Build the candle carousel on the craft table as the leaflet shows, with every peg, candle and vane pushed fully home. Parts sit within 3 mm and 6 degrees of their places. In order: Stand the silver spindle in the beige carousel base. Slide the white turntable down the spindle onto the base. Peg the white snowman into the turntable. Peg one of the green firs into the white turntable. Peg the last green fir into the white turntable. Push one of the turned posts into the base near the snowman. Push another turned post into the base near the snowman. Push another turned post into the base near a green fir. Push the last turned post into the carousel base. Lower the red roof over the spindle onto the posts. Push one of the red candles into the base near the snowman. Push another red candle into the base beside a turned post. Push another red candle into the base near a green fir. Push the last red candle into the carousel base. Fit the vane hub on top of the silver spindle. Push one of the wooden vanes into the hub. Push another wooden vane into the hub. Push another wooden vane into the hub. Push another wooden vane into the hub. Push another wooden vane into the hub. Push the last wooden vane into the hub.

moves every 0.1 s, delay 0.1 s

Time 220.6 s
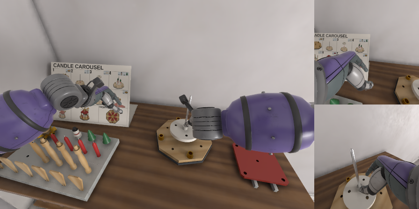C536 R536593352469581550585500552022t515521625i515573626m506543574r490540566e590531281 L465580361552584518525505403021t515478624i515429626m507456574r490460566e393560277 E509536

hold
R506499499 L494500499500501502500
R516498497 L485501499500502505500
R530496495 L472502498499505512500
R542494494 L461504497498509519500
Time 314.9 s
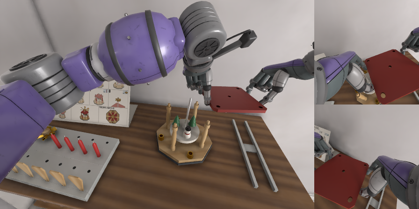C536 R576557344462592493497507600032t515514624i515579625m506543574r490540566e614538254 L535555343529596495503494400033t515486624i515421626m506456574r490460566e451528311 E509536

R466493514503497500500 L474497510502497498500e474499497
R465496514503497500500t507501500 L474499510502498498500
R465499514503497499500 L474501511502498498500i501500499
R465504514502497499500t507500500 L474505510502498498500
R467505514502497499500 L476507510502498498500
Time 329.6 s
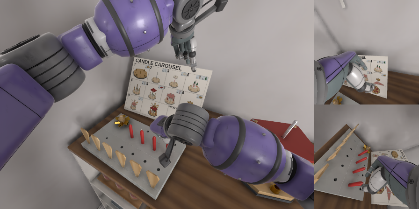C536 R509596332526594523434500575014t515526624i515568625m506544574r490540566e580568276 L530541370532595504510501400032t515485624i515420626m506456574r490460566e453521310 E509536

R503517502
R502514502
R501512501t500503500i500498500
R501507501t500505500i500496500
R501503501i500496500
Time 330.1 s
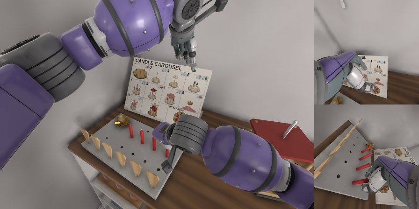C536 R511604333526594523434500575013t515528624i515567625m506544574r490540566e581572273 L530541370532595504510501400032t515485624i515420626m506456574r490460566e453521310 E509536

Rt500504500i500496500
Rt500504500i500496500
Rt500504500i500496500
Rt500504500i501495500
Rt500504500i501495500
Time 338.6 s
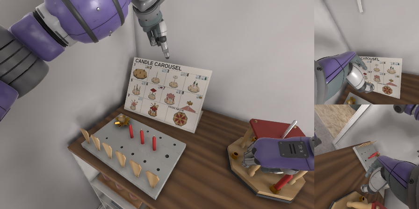C536 R560585304513594531408500538015t515526624i515568625m506544574r490540566e618561225 L508531374532595504510501400032t515485624i515420626m506456574r490460566e438518309 E509536

R440494530500527500500
R439495531500528500500
R441497530501528500500
R441498530501528500500
R442500531500526499500
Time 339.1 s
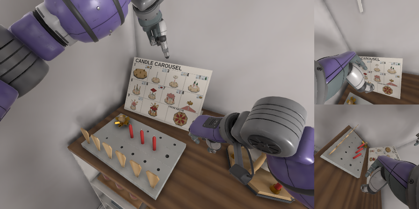C536 R532583319525594522435499576015t515526624i515568625m506544574r490540566e596575257 L508531374532595504510501400032t515485624i515420626m506456574r490460566e438518309 E509536

R442503531500524499500
R443506531500523499500e438484539
R446510530500520499500e450471535
R453515529500516499500e456474525
R468518522500511500500e466490511
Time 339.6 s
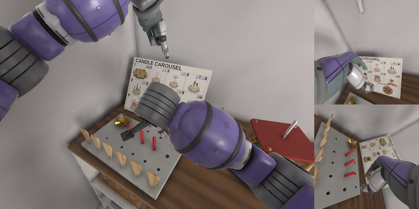C536 R503585336533594510471500596015t515526624i515568625m506544574r490540566e562569283 L508531374532595504510501400032t515485624i515420626m506456574r490460566e438518309 E509536

R484520513500507501500e480501501
R495519506
R500515502500501500500
R502509501
hold
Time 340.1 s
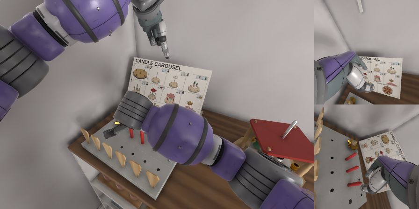C536 R496593341534594507480500598015t515526624i515568625m506544574r490540566e551568285 L508531374532595504510501400032t515485624i515420626m506456574r490460566e438518309 E509536

hold
hold
hold
R502509500
R503517500
R504518501
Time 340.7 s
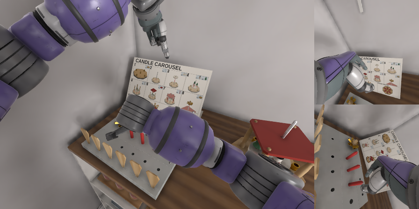C536 R497598341534594507480500598015t515526624i515568625m506544574r490540566e552570284 L508531374532595504510501400032t515485624i515420626m506456574r490460566e438518309 E509536

R503516501
R502514500
R502512500t500503500i500497500
R501507500500499501500t500505500i500495500
R501503500i500495500
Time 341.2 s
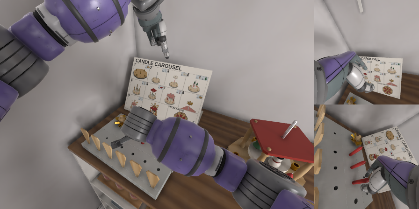C536 R498604341534594507480500598013t515527624i515567625m506544574r490540566e553573282 L508531374532595504510501400032t515485624i515420626m506456574r490460566e438518309 E509536

R501501500500500500500t500504500i500495500
Rt500504500i500495500
Rt500504500i501495500
Rt500504500i501495500
Rt500501500i500498500
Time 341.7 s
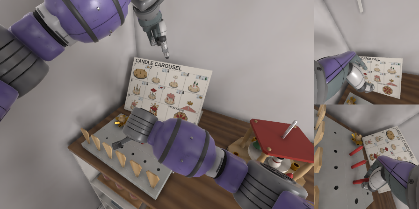C536 R498605341533594507480500598004t515533624i516560626m506544574r490540566e554574281 L508531374532595504510501400032t515485624i515420626m506456574r490460566e438518309 E509536

Rt500504498i500495498r500500499
Rt501509497i501491496m500500497r500500497
Rt501512496i502489496
R500499500m500500497r500500497
R500492500m500500497r500500497
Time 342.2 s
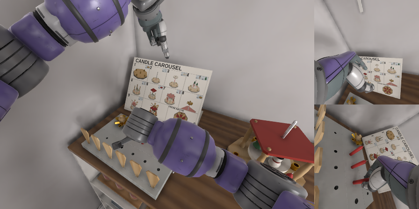C536 R498605341533594507480500598002t515534624i516558625m506544571r490540563e554574281 L508531374532595504510501400032t515485624i515420626m506456574r490460566e438518309 E509536

R500483501m500500497
R501476502m500500497r500500497
R504473503
R515467511m500500497r500501497e509481510
R527465520
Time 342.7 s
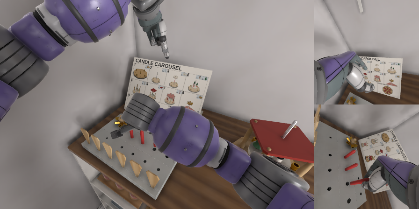C536 R500593342533594507480500598002t515534624i516558625m507544567r490541559e554570284 L508531374533594504510501400032t515485624i515420626m506456574r490460566e438518309 E509536

R538465527
R545469529t502510497m500500497r500501498
R551472529
R551477527500501501500
R555479527498509504500
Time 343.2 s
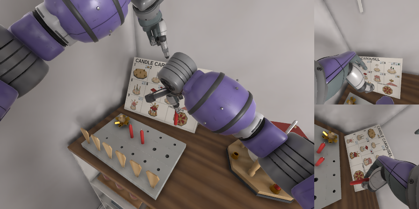C536 R523576356533594506480500598002t515534624i516558625m507544563r490542556e565559287 L508531374533594504510501400032t515485624i515420626m506456574r490460566e438518309 E509536

R558482526496517507500e516481501
R560485523495524508500e511479503
R563488519495529507500e506478504
R564492515494533505500
R563497510493535503500
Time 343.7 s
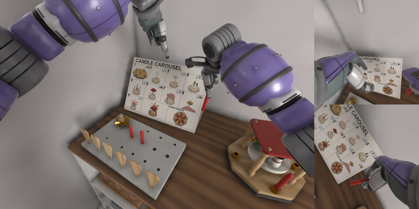C536 R558568368518597485525510596002t515534624i516558625m507544563r490542556e573546288 L508531374533594504510501400032t515485624i515420626m506456574r490460566e438518309 E509536

R563503503494536500500
R563506496495536496500
R562512488496536493500
R558518481497535491500
R552525474499532489500
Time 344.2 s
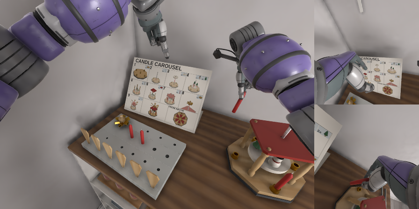C536 R588572364507595469575516564002t516534624i516558625m507544563r490542556e571538290 L508531374532595504510501400032t515485624i515420626m506456574r490460566e438518309 E509536

R544530469501528488500
R533533470502522489500
R520531476502515492500e520524486
R510526485501508496500e513516491
R504518494500503499500e504510496
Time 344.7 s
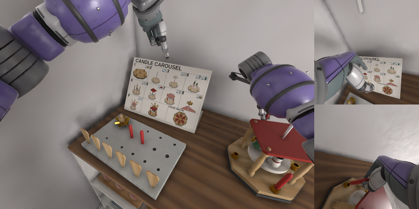C536 R606587350509594468596500528002t516534624i516558625m507544563r490542556e581549284 L508531374532595504510501400032t515485624i515420626m506456574r490460566e438518309 E509536

R501512499
R500509500
hold
hold
hold
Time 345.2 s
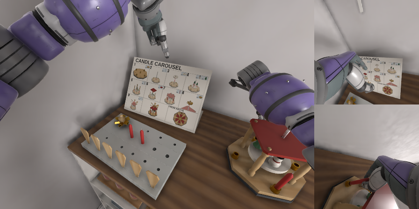C536 R606592349509594467596500527002t516534624i516558625m507544563r490542556e582552282 L508531374532595504510501400032t515485624i515420626m506456574r490460566e438518309 E509536

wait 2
R500501499
R501501499
R502503499
R501504499
R500505499
R500504500
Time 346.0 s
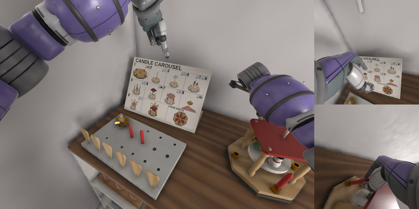C536 R606593348509594467596500528002t516534624i516558625m507544563r490542556e582553282 L508531374532595504510501400032t515485624i515420626m506456574r490460566e438518309 E509536

R500503500
R500503500
R500504500
R500505500500500499500
R499506501
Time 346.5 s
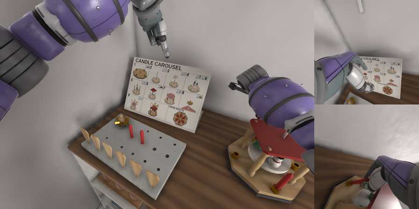C536 R606595348509594467596500527002t516534624i516558625m507544563r490542556e582554282 L508531374532595504510501400032t515485624i515420626m506456574r490460566e438518309 E509536

R499506501
R500505500
R500505500
R500504500
hold
